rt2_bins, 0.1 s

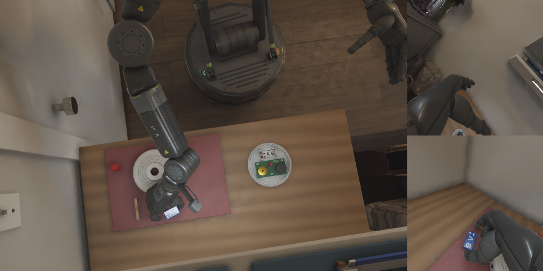R 642 -482 864, 40 8 -91, 19 -98 0, 37, tips 15 11 124, 15 83 126, 7 43 74, -10 40 66, -21 39 60. L 456 71 1161, 65 -76 -5, -76 -65 4, 96, tips 15 12 123, 21 -106 124, 4 -106 125, -13 -107 122, -28 -104 102. Base. Camera 576 -360 1826, -12 4 -99, 30 95 0

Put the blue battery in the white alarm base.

0 129 128 125 128 128 127 157 128 128 128 128 128 128 128 128 128 128 128 128 128 128 128 128 128 128 128 128 128 0 128 128 128 128 128 128 128 128 128 128 128 128 128 128 128 128 128 128
